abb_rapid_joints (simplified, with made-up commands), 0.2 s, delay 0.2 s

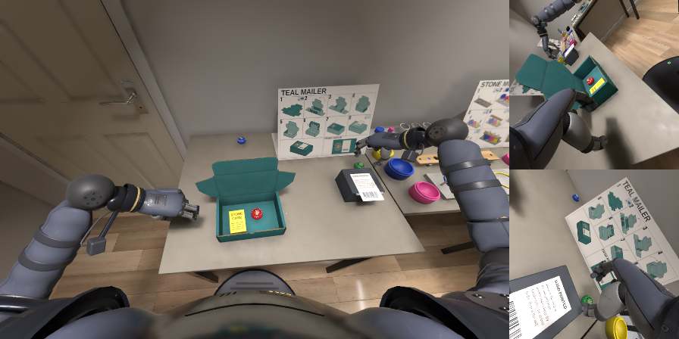R joints 21 55 -6 93 71 -74 -34, 541 -422 126, 7 -10 -99, 79 62 -1, 52, tips 15 15 124, 23 82 126, 6 83 125, -10 40 65, -21 39 59. L joints -10 47 7 138 79 -85 -49, 320 223 111, 14 0 -99, -11 99 -1, 58, tips 15 -10 125, 24 -83 125, 6 -83 125, -10 -40 66, -22 -39 60. Torso joints 702. Base. Head 0 53. Camera 124 0 605, 61 0 -80, 0 -100 0
T_ROB_R: MoveAbsJ [21.3,55.4,-5.7,93.4,71.4,-74.0,-33.6], v10, fine, tool0;
T_ROB_R: g_MoveTo 52.4;
T_ROB_R: Set_thumb [15.5,15.3,124.4];
T_ROB_R: Set_index [23.4,82.0,125.5];
T_ROB_R: Set_middle [6.4,83.3,125.5];
T_ROB_R: Set_ring [-10.0,40.2,65.1];
T_ROB_R: Set_little [-21.0,38.9,59.2];
T_ROB_L: MoveAbsJ [-10.5,47.3,7.0,138.2,78.8,-85.0,-48.6], v10, fine, tool0;
T_ROB_L: g_MoveTo 57.8;
T_ROB_L: Set_thumb [15.1,-10.3,124.6];
T_ROB_L: Set_index [23.7,-83.4,125.1];
T_ROB_L: Set_middle [6.0,-82.9,125.1];
T_ROB_L: Set_ring [-10.0,-40.0,66.0];
T_ROB_L: Set_little [-21.6,-39.4,59.7];
Set_torso [701.9];
Set_base [0.0,0.0,0.0];
Set_head [0.0,52.8];

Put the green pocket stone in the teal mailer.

T_ROB_R: MoveAbsJ [30.8,51.8,-9.5,76.3,69.4,-71.0,-45.6], v400, fine, tool0;
T_ROB_R: g_MoveTo 57.9;
T_ROB_R: Set_thumb [15.5,9.9,124.4];
T_ROB_R: Set_index [23.4,83.0,125.5];
T_ROB_R: Set_middle [6.5,82.8,125.5];
T_ROB_R: Set_ring [-10.0,40.2,65.9];
T_ROB_R: Set_little [-20.6,38.9,60.0];
T_ROB_L: MoveAbsJ [-1.5,50.9,6.0,123.2,85.2,-86.5,-57.5], v300, fine, tool0;
T_ROB_L: g_MoveTo 58.2;
T_ROB_L: Set_thumb [15.3,-10.6,124.5];
T_ROB_L: Set_index [23.6,-83.6,125.1];
T_ROB_L: Set_middle [6.0,-83.1,125.1];
T_ROB_L: Set_ring [-10.1,-40.3,65.4];
T_ROB_L: Set_little [-21.3,-39.4,59.8];
Set_base [0.1,0.0,0.0];
Set_head [0.1,52.7];
